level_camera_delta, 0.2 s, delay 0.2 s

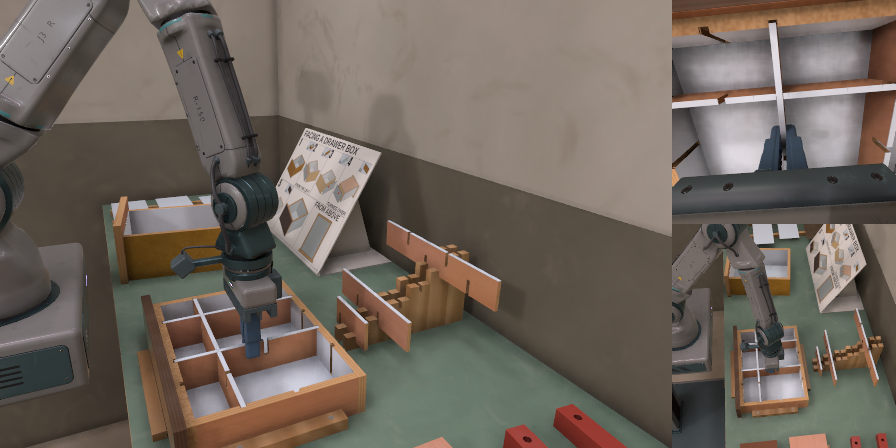R -120 405 626, -1 100 0, -44 0 90, 5. Base. Camera 1297, 0 32 95, 100 -1 0

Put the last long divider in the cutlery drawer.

R500486500500500500511 B500500500
